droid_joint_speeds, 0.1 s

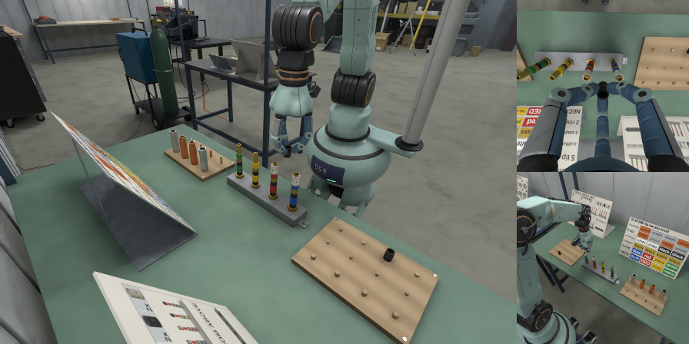R joints -10 4 109 -1 58 -51, 398 71 202, 1 1 -100, 47 88 1, 13, tips 0 -15 146, 13 7 146, -12 7 146. Torso joints 251. Base. Camera 833 404 496, -59 -58 -56, -71 70 2

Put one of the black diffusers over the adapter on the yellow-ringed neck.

[0.59, -0.04, 0.02, 0.13, 0.00, -0.58, 1.00, 0.000, 0.000, 0.000, 0.000, 0.000, 0.000, 0.000, 0.000, 0.000, 0.000, 0.000, 0.000, 0.00]
